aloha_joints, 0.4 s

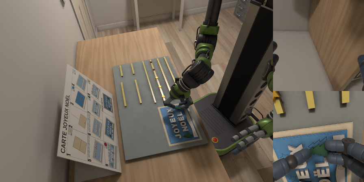R joints -42 17 95 -36 -90 -124, 509 71 28, 3 -1 -100, -93 37 -3, 20, tips 0 -19 129, 12 18 130, -12 19 131. L joints 35 -10 134 18 -99 -31, 492 371 144, 94 -5 -34, -34 2 -94, 126, tips 0 75 145, 12 -74 147, -12 -74 147. Torso joints 611. Base. Camera 869 469 776, -25 -61 -76, -88 47 -9
[0.614, -0.180, 2.343, 0.319, -1.729, -0.544, 1.00, 0.000, 0.075, 0.145, 0.012, -0.074, 0.147, -0.012, -0.074, 0.147, -0.731, 0.298, 1.660, -0.636, -1.577, -2.164, 0.16, 0.000, -0.019, 0.129, 0.012, 0.018, 0.130, -0.012, 0.019, 0.131, 0.611, 0.000, 0.000, 0.000]

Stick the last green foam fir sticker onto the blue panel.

[0.614, -0.180, 2.343, 0.319, -1.729, -0.545, 1.00, 0.000, 0.075, 0.145, 0.012, -0.074, 0.147, -0.012, -0.074, 0.147, -0.732, 0.296, 1.642, -0.642, -1.573, -2.140, 0.14, 0.000, -0.017, 0.128, 0.012, 0.017, 0.130, -0.012, 0.016, 0.130, 0.611, 0.000, 0.000, 0.000]
